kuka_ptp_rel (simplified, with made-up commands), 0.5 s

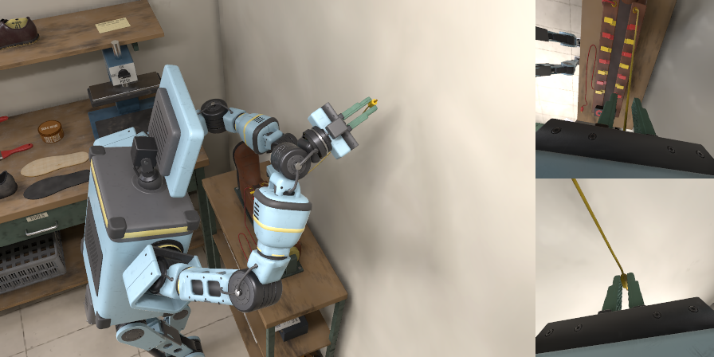R joints 153 47 -72 75 64 -48 66, 527 -340 920, 94 15 31, -30 78 55, 11. L joints 113 15 -86 82 95 -96 -23, 511 39 274, 0 0 -100, 100 -1 0, 26. Torso joints 473. Base. Camera -12 -1066 1617, 27 64 -73, 92 -38 0

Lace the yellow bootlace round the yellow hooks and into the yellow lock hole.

R: PTP_REL {A1 -0.02, A2 0.08, A3 0.02, A4 -0.01, A5 0.07, A6 0.04, A7 -0.07}
R: GRIP(0.0)
L: PTP_REL {A1 0.10, A2 -0.49, A3 0.08, A4 -0.61, A5 0.04, A6 -0.20, A7 -0.05}
L: GRIP(0.3)
